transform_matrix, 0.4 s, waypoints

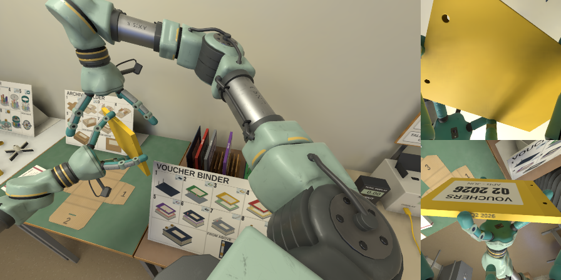R 550 -221 434, 0 0 -100, -82 57 0, 142, tips 0 -109 127, 96 55 129, -95 55 129. L 531 -222 358, -9 -100 2, 43 -5 -90, 142, tips 0 92 140, 75 -43 142, -81 -45 139. Base. Head -49 40. Camera 84 -66 724, 50 -57 -65, -75 -66 0
right matrix: -0.567 -0.824 0.003 0.550 -0.824 0.567 0.000 -0.221 -0.002 -0.002 -1.000 0.434; gripper: 0.142; thumb: 0.000 -0.109 0.127; index: 0.096 0.055 0.129; middle: -0.095 0.055 0.129
left matrix: -0.899 0.428 -0.092 0.531 0.076 -0.054 -0.996 -0.222 -0.431 -0.902 0.017 0.358; gripper: 0.142; thumb: 0.000 0.092 0.140; index: 0.075 -0.043 0.142; middle: -0.081 -0.045 0.139
base: 0.000 0.000 0.000
head: -0.853 0.704

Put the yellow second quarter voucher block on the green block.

right matrix: -0.597 -0.802 -0.018 0.533 -0.801 0.595 0.065 -0.232 -0.041 0.053 -0.998 0.504; thumb: 0.000 -0.108 0.128; index: 0.095 0.055 0.129
left matrix: -0.910 0.402 -0.100 0.526 0.077 -0.073 -0.994 -0.222 -0.407 -0.913 0.035 0.365; thumb: -0.002 0.072 0.148; index: 0.066 -0.038 0.146; middle: -0.056 -0.024 0.149
